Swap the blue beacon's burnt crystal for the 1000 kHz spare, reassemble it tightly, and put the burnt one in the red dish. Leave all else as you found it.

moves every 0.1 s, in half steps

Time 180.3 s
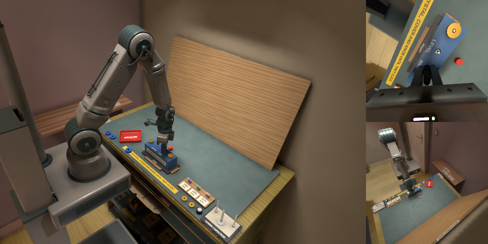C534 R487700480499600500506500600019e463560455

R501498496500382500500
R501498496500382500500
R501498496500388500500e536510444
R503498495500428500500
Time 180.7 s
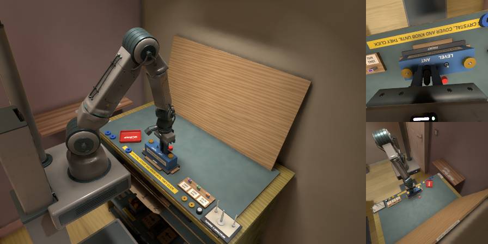C534 R487700480500600500430500571019e469561448

R503498495500472500500
hold
hold
R500500500500500500500
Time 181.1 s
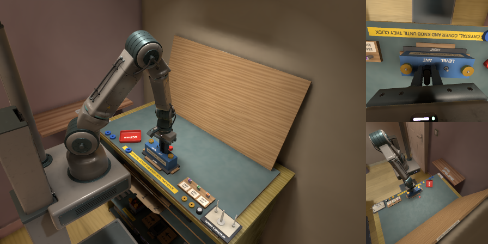C534 R487700480499600500421500562019e470562445

hold
hold
hold
R500500500500500500500
hold
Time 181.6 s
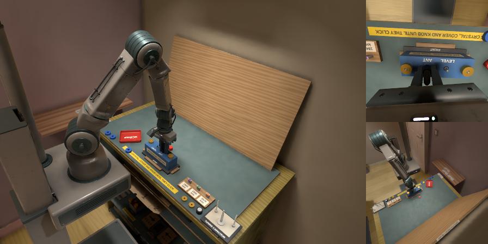C534 R487700480500600500421500561019e470562445

hold
hold
R500500500500500500500
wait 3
R500500500500500500510
hold
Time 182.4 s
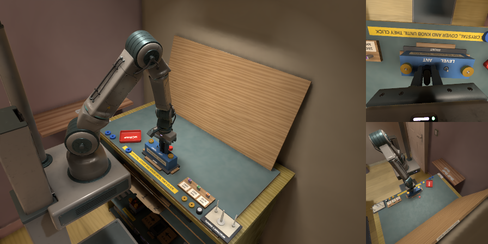C534 R487700480500600500421500561024e470562445

hold
hold
R500500500500506500500
R501498498500546500500
